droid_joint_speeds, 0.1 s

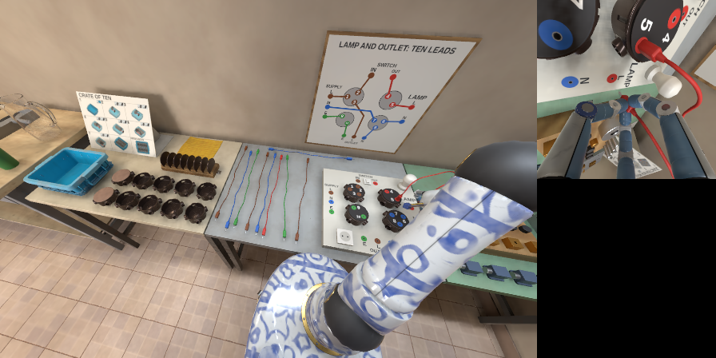R joints 32 31 -16 113 90 22 -110, 503 -361 102, 58 -23 -78, 76 -20 62, 4, tips 0 -6 143, 11 5 145, -11 4 145. Torso joints 519. Base. Head 12 52. Camera 14 166 717, 61 13 -78, 20 -98 0

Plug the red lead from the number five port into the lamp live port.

[0.02, 0.12, 0.02, -0.01, 0.30, 0.02, -0.30, 0.89, 0.000, 0.000, 0.000, 0.000, 0.000, 0.000, 0.000, 0.000, 0.000, 0.000, 0.000, 0.000, 0.00, 0.00, 0.00]
